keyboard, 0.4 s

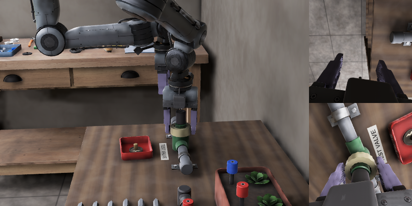R 65 484 1107, 0 100 0, -99 0 16, 64. L 24 437 1356, 0 100 0, -16 0 -99, 70. Base. Camera 555, -1 34 94, 100 2 0

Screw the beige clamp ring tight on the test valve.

R> a1 q18 x17
